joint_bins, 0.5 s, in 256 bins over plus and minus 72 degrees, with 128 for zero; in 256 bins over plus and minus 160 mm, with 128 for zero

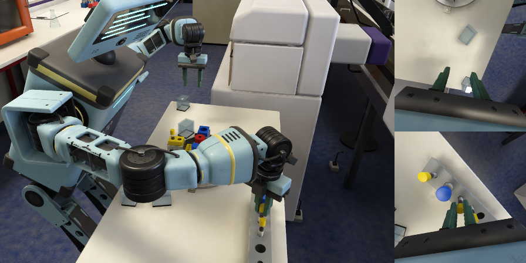R joints 120 30 -91 66 91 -91 -23, 637 -238 91, 1 0 -100, 85 -53 1, 15. L joints 154 77 -102 135 113 -101 -31, 330 327 196, 0 -1 -100, -100 0 0, 48. Torso joints 398. Base. Camera 575 -911 727, -15 84 -52, 98 18 1

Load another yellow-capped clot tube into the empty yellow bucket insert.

142 123 132 128 135 112 133 22 128 128 128 128 128 128 128 111 127 128 128 128
